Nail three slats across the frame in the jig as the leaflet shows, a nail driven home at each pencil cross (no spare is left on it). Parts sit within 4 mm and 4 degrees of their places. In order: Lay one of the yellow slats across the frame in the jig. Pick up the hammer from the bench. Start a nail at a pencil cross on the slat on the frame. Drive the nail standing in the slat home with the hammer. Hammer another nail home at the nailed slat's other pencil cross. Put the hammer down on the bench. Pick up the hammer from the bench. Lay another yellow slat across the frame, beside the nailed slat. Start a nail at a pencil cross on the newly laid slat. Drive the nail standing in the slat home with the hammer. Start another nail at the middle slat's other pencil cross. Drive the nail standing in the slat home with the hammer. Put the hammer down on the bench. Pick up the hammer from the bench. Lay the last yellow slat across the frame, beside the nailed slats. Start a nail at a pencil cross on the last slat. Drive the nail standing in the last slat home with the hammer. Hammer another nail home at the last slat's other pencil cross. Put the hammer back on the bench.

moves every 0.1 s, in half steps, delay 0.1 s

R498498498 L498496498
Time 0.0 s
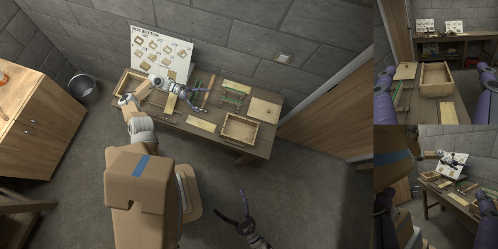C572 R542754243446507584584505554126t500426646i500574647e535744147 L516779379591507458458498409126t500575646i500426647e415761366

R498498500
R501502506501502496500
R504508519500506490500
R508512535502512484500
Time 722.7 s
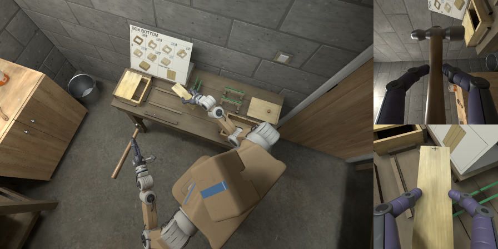C572 R492808401446566552570501571042t500470645i500528646e569798328 L422777320465501594500600499015t500516646i500484646e452792199

R465484437502482502500
R463482436502482502500
R477488458500488500500
R492494482500494500500
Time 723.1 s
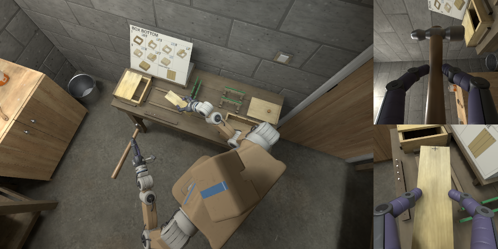C572 R483805385438565545559501580042t500470645i500528646e568799324 L422777320465501594500600499015t500516646i500484646e452792199

hold
hold
hold
hold
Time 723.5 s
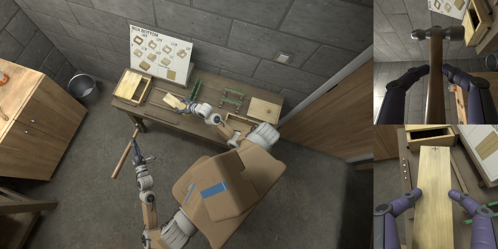C572 R482805384438565544558501581042t500470645i500528646e567799324 L422777320465501594500600499015t500516646i500484646e452792199

R504498501
R505500503
hold
hold
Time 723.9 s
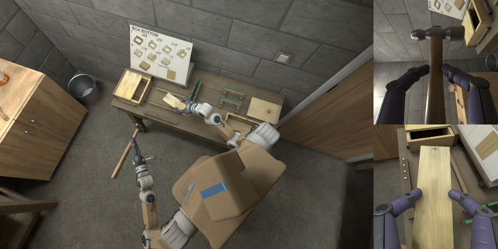C572 R482805385438565544558501581042t500470645i500528646e567799323 L422777320465501594500600499015t500516646i500484646e452792199

hold
B501501499
B502505496
B505510491
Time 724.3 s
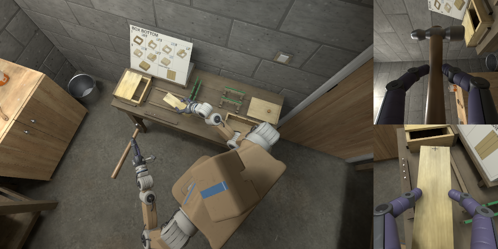C572 R482805385438565544559501581042t500470645i500528646e566799322 L421777320466501594500600499015t500516646i500484646e451792199

B508515486
B511519482
B513524478
B516529474
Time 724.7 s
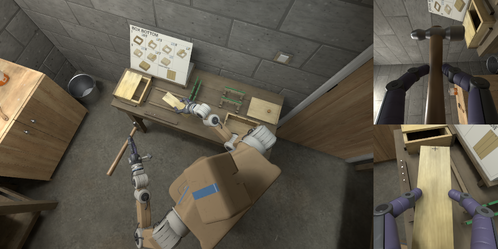C572 R480805385440565547562501578042t500470645i500528646e563799320 L417777323470501595500600499015t500516646i500484646e443792201

B519534469
B522538464
B524542461
B526545458
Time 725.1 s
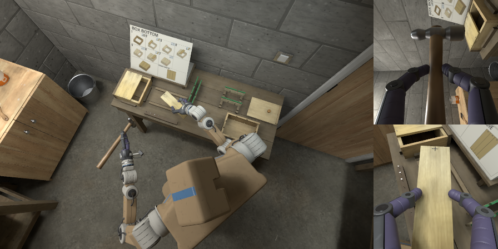C572 R476805385445565552569501572042t500470645i500528646e552799313 L407777330479501598500600499015t500516646i500484646e422792205

B528549454
B530552452
B531554450
B534558446
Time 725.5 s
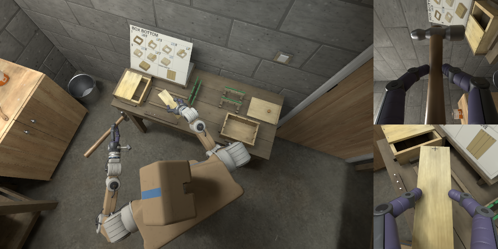C572 R470805387452565560579501562042t500470645i500528646e536799304 L394777341493501600500600499015t500516646i500484646e393792215

B534558445
B536561443
B536562442
B537562442
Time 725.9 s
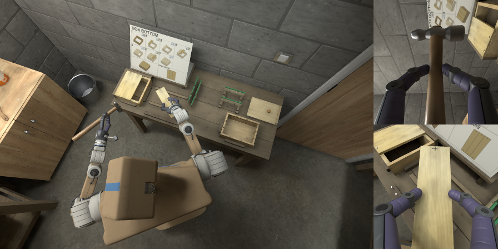C572 R463805389463565567588501547042t500470645i500528646e514799297 L380777358510501599500600499015t500516646i500484646e358792234

B538563440
B538564440
B537563441
B537562442
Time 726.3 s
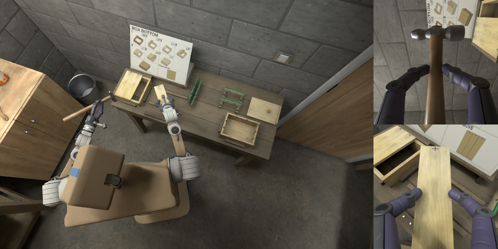C572 R456805394476565572595501531042t500470645i500528646e490799294 L369777378528501596500600499015t500516646i500484646e325792259

B537562442
B536562442
B535560443
B534557446
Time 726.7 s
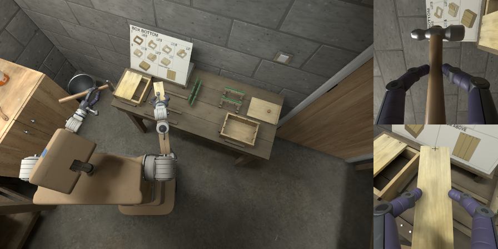C572 R451805399489565576599501513042t500470645i500528646e467799294 L362777398545501589500600499015t500516646i500484646e298792289

B532554450
B530551453
B528548455
B526546457
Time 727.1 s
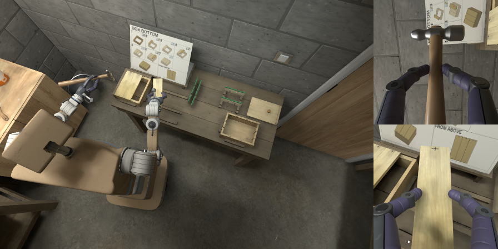C572 R447805406500565576600501499042t500470645i500528646e446799298 L359777418557501582500600499015t500516646i500484646e279792319

B523542461
B520537466
B519533469
B517529473
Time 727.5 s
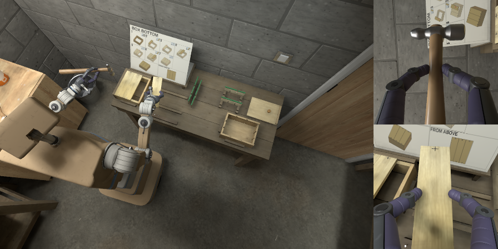C572 R444805407509564576599501487042t500470645i500528646e431799303 L358777430566501575500600500015t500516646i500484646e267792344

B513524478
B510519483
B508514487
B505509491
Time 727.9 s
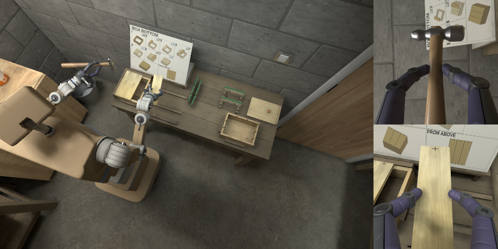C572 R443805411514565575598501481042t500470645i500528646e422799307 L358777439571501570500600499015t500516646i500484646e262792359

B502504496
hold
hold
hold
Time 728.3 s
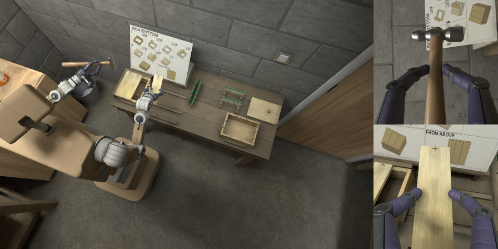C572 R443805411515565575598501480042t500470645i500528646e420799308 L359777440572501570499600499015t500516646i500484646e261792363

hold
R462502512497506505500
R425508522492512508500
R415518520488516509500
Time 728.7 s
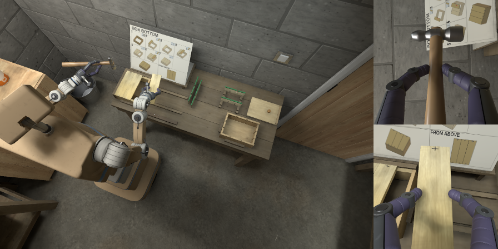C572 R437806413515566573597503477042t500470645i500528646e426798309 L359777440572501570499600499015t500516646i500484646e261792363

R415520520489516512500
R421524521491514510500
R434530518492510506500
R456540514495506505500
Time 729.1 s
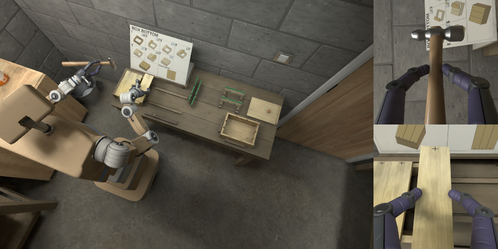C572 R421812418519573566593507465042t500470645i500528646e439790322 L359777440572501570499600499015t500516646i500484646e261792363

R477546511
R491532504
hold
hold
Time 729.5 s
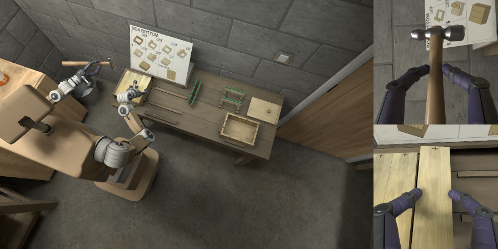C572 R416820421519574564593508463042t500470645i500528646e433791325 L359777440572501570499600499015t500516646i500484646e261792363

hold
hold
hold
R496506501
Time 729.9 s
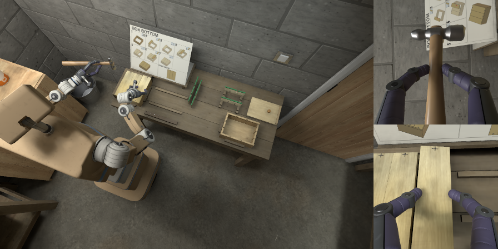C572 R416820421519574565593508464042t500470645i500528646e433791325 L359777440572501570499600499015t500516646i500484646e261792363

R491516504
R491518504
R494516501e496500501
R498508498
